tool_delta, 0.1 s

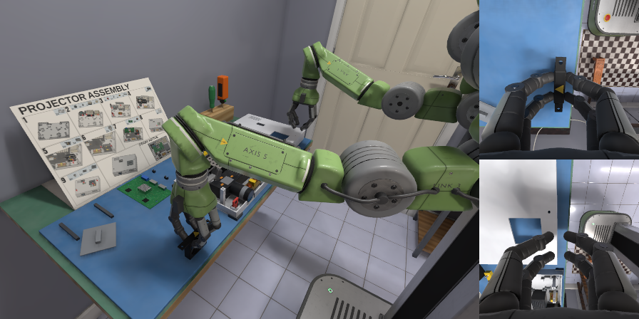R 262 377 879, -1 100 0, 86 1 -51, 14, tips 18 -15 146, 18 15 146, -18 16 146, -18 -15 146. L -74 439 371, 0 100 0, 84 0 -54, 13, tips 19 15 146, 18 -14 146, -18 -14 146, -18 15 146. Base. Camera 506, 3 53 85, 100 -6 0

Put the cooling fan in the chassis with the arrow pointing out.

R500500500500500500501i500500500m500500501r500500500 L504498488500500504487t500490495i500515493m500515493r500484493 B500500500
